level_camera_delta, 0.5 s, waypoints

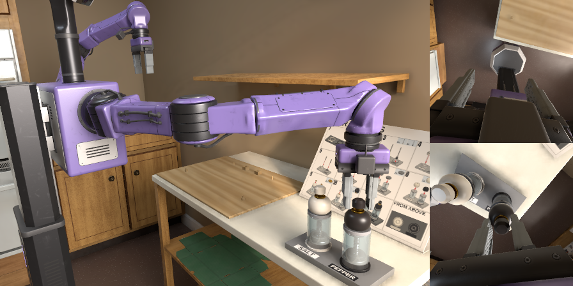R 291 305 634, 0 100 0, 98 0 -21, 35. L -281 19 1297, 0 100 0, 60 0 -80, 94. Base. Camera 475, -1 24 97, 100 5 0

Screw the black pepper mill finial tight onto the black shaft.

R500501500500370500500 L500500500 B500500500
